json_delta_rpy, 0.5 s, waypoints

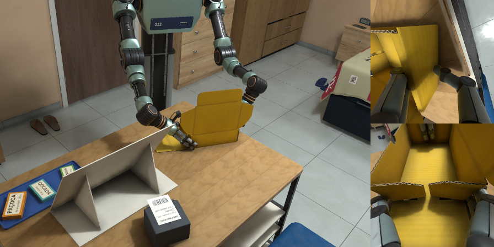R 628 -88 22, 2 79 -61, 100 -1 1, 126, tips 0 -92 135, 12 76 144, -12 73 146. L 628 132 25, 12 -50 -86, 14 86 -49, 4, tips 0 10 142, 12 -11 145, -12 -11 146. Base. Camera 1807 -626 955, -76 34 -56, 36 93 7

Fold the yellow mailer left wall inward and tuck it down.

{"right": {"position": {"x": -0.4, "y": -0.3, "z": 0.1}, "rotation": {"roll": -0.1, "pitch": 0.0, "yaw": -0.1}, "thumb": {"thumb_x": 0.0, "thumb_y": 15.4, "thumb_z": 8.3}, "index": {"index_x": 0.0, "index_y": -12.2, "index_z": 4.6}, "middle": {"middle_x": 0.0, "middle_y": -9.1, "middle_z": 2.9}}, "left": {"position": {"x": -0.9, "y": 2.8, "z": -8.6}, "rotation": {"roll": -8.9, "pitch": 0.1, "yaw": -1.3}, "grip": 0.00, "thumb": {"thumb_x": 0.0, "thumb_y": -21.5, "thumb_z": -11.4}, "index": {"index_x": 0.0, "index_y": 22.2, "index_z": -12.2}, "middle": {"middle_x": 0.0, "middle_y": 24.2, "middle_z": -13.2}}, "base": {"forward": -0.1, "left": 0.0, "turn_left": 0.0}}
